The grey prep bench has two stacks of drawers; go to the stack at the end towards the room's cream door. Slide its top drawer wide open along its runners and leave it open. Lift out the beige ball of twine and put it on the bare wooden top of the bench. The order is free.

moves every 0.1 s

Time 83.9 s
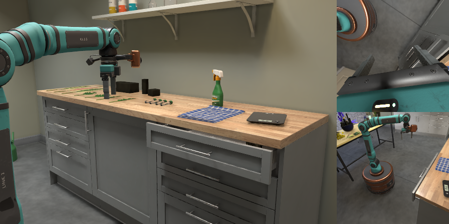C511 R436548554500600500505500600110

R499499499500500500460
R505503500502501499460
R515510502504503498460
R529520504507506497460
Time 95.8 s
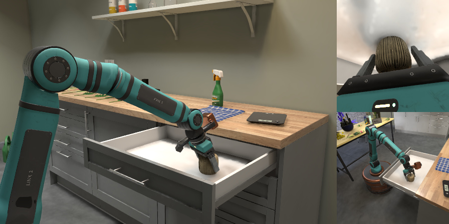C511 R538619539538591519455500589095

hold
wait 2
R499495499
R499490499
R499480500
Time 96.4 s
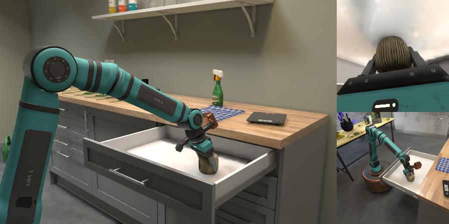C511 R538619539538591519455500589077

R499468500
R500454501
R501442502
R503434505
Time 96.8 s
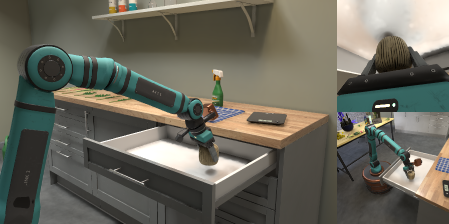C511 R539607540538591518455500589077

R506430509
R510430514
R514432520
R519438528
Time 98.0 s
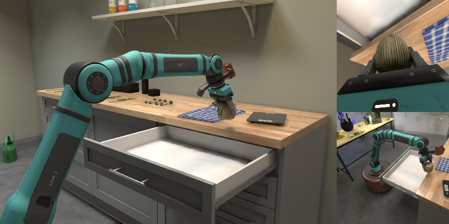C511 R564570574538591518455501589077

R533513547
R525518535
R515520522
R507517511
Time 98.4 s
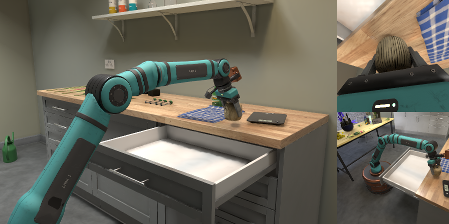C511 R573575587538591518455501590077

hold
hold
hold
hold
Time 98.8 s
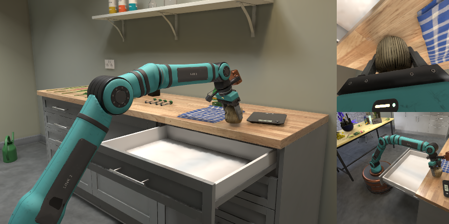C511 R574578588538591519455500589077

hold
R499503499
R499508499
R499510499
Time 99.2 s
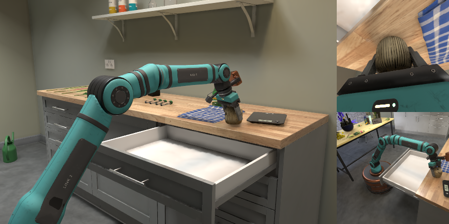C511 R574580588538591519455500589077

R499509499
hold
hold
hold
hold
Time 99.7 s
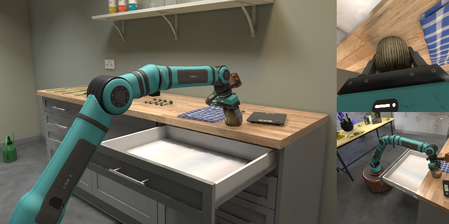C511 R574582588538591519455500589077

R499500499501500500529
hold
hold
R499498499500500500500
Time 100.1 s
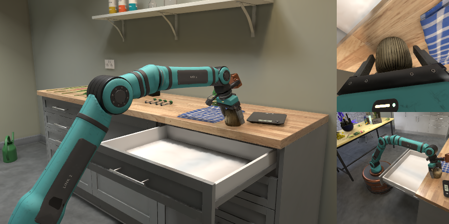C511 R574582588538591519455500589106

R497494498
R494487497
R490476494
R484464491
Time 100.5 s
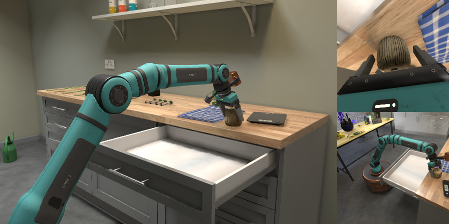C511 R572578587538591519455500589106

R479456487
R475451484
R473452481
R473456479
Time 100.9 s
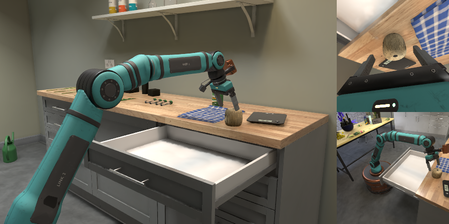C511 R566566583538591519455500589106

R475464479
R478473480
R484482485
R490489490
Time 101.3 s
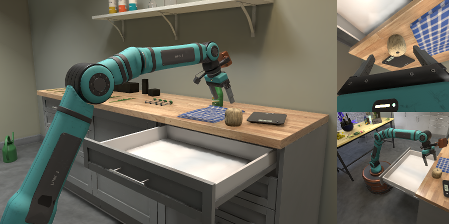C511 R558556577538591519455500589106

hold
hold
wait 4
R498497499
hold
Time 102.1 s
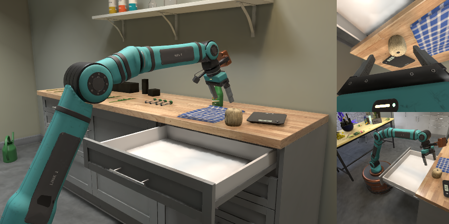C511 R558556576538591519455500589106

hold
hold
hold
hold
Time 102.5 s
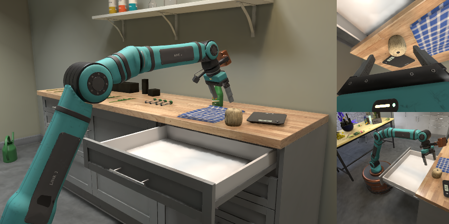C511 R558555576538591519455500589106

hold
hold
hold
hold
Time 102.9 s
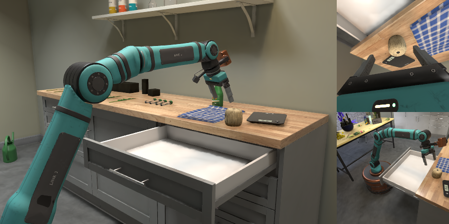C511 R558555576538591519455500589106

done
